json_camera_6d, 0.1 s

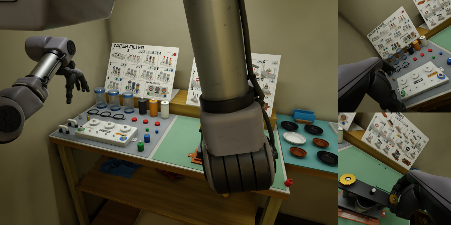R 242 67 769, -1 88 47, 50 -40 77, 18, tips 9 29 123, 22 61 124, 5 62 125, -12 42 56, -27 39 52. L -357 -70 839, -1 88 47, -18 46 -87, 96, tips 15 12 123, 26 -105 124, 5 -106 125, -16 -106 122, -40 -102 103. Base. Camera 569, 1 -88 -47
{"right": {"position": [0.242, 0.067, 0.769], "rotation": [-0.865, -0.241, 0.439, 0.501, -0.402, 0.767], "gripper": 0.018, "thumb": [0.009, 0.029, 0.123], "index": [0.022, 0.061, 0.124], "middle": [0.005, 0.062, 0.125], "ring": [-0.012, 0.042, 0.056], "little": [-0.027, 0.039, 0.052]}, "left": {"position": [-0.357, -0.070, 0.839], "rotation": [0.984, 0.089, -0.152, -0.176, 0.459, -0.871], "gripper": 0.096, "thumb": [0.015, 0.012, 0.123], "index": [0.026, -0.105, 0.124], "middle": [0.005, -0.106, 0.125], "ring": [-0.016, -0.106, 0.122], "little": [-0.040, -0.102, 0.103]}, "base": [0.000, 0.000, 0.000]}

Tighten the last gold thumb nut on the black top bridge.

{"right": {"position": [0.242, 0.067, 0.769], "rotation": [-0.813, -0.275, 0.513, 0.582, -0.376, 0.721], "gripper": 0.003, "thumb": [0.022, 0.065, 0.107], "index": [0.021, 0.046, 0.118], "middle": [0.005, 0.042, 0.115], "ring": [-0.012, 0.042, 0.056], "little": [-0.027, 0.040, 0.051]}, "left": {"position": [-0.356, -0.070, 0.839], "rotation": [0.984, 0.089, -0.152, -0.176, 0.459, -0.871], "gripper": 0.096, "thumb": [0.015, 0.012, 0.123], "index": [0.026, -0.105, 0.124], "middle": [0.005, -0.106, 0.125], "ring": [-0.016, -0.106, 0.122], "little": [-0.040, -0.102, 0.103]}, "base": [0.000, 0.000, 0.000]}
